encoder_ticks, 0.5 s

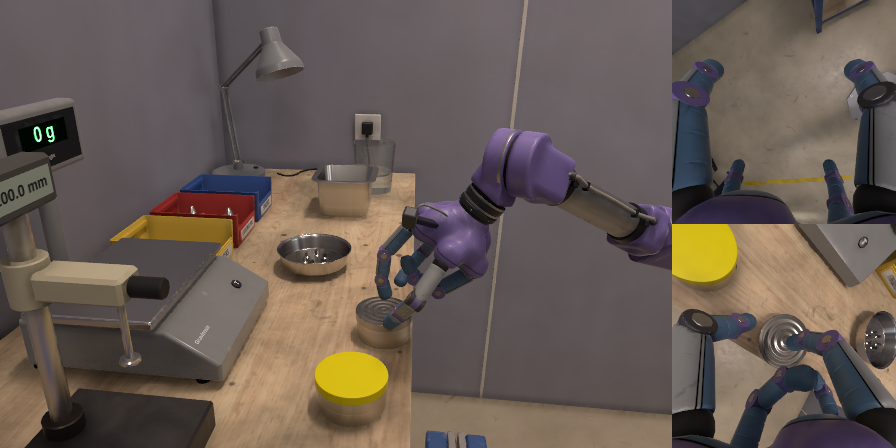R joints 16 33 104 55 -105 148, 663 -475 71, 53 -18 -83, -32 -95 0, 110, tips 0 -63 179, 19 -2 177, 0 68 179, 26 0 113. L joints 11 119 130 -101 83 -65, 461 412 299, 31 11 -94, 17 -98 -6, 195, tips 0 110 179, 110 0 179, 0 -110 179, -110 0 179. Camera 830 228 474, -9 -93 -37, -99 10 -1
2233,2428,3236,2672,850,3728,110,0,-63,179,19,-2,177,0,68,179,26,0,113,2172,3400,3531,893,2993,1307,195,0,110,179,110,0,179,0,-110,179,-110,0,179

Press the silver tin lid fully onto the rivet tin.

2247,2435,3245,2695,820,3744,121,0,-74,179,74,0,179,0,74,179,-52,0,176,2173,3397,3531,891,2996,1306,195,0,110,179,110,0,179,0,-110,179,-110,0,179
